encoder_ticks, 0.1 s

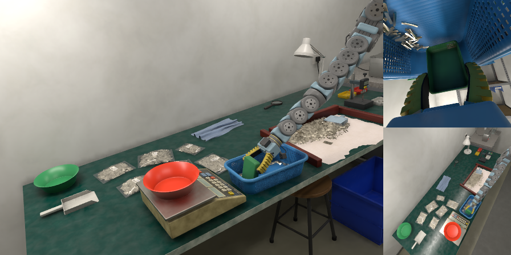R joints -110 8 -25 2 -21 0 -40, -570 112 845, -83 9 -56, -6 -100 -6, 76. Torso joints 446. Base. Camera -1266 -761 1503, 42 83 -37, 86 -49 -13
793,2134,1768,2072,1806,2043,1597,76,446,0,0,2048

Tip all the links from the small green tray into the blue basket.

823,2161,1774,2019,1809,2104,1654,67,446,0,0,2048
